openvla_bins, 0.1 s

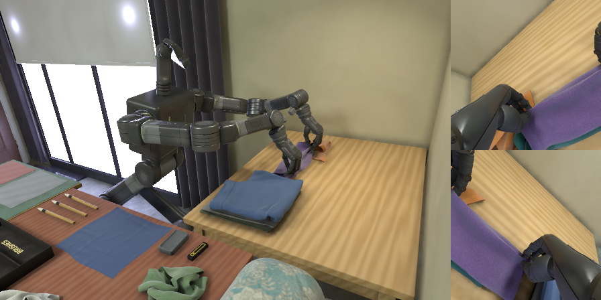R 259 80 1266, -9 87 48, 87 31 -39, 0, tips 17 49 121, 21 62 127, 3 55 124, -12 51 121, -28 53 110. L 384 -19 1413, -9 87 49, -83 -33 44, 0, tips 16 -47 121, 22 -60 127, 2 -56 126, -12 -49 121, -27 -52 109. Base. Camera 1413, -7 -92 -40

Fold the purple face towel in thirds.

131 128 126 125 131 122 0 126 113 136 129 138 132 127 134 130 128 132 128 128 131 128 131 127 126 124 130 123 1 126 143 136 129 118 132 128 122 130 128 125 128 128 124 128 128 128 128
